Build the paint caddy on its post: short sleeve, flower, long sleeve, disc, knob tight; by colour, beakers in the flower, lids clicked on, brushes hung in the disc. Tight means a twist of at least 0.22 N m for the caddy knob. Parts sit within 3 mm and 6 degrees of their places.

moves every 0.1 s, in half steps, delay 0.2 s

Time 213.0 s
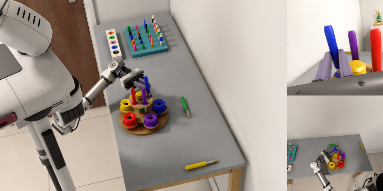C542 R477789582566493425425500434015e377820564

R503504494509526507500
R503506496509530507500
R502508498505532505500
R500510498502534502500
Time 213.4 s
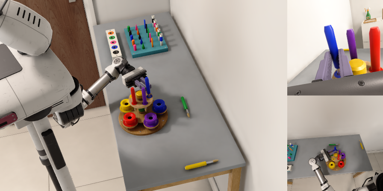C542 R478790581555499417417500445015e378815571

R500508500500534500500
R500510500500534500500
R500510500500534500500e543468536
R498510498500532500500e539460540
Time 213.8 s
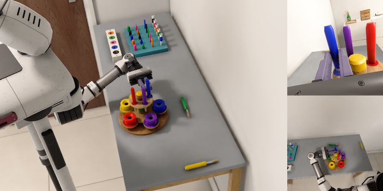C542 R478791581536501407407499464015e386808581

R500512498502526500500e530464533
R500514500502518500500e519474521
R500510500500508500500e509488509
hold
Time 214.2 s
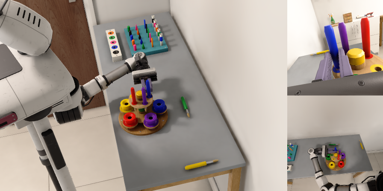C542 R478794581513501401401500487015e394801588

hold
hold
R500500500500500500510
R500500500500500500507
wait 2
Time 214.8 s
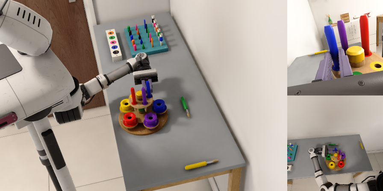C542 R478795581511501401401500489015e395799589

hold
hold
hold
hold
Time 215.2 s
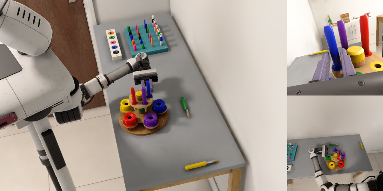C542 R478795581512501401401500488022e395799589

hold
hold
R497494518e500478514
R499488534502502500500e506458527
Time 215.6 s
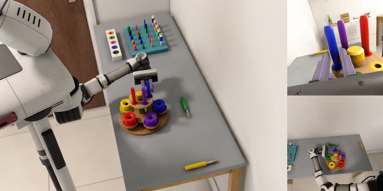C542 R478795581512501401401500488022e395799589

R514480540508506501500e527436540
R536478529516514502500e550418544
R565472509530522502500e586398547
R585470486542530500500e607380540
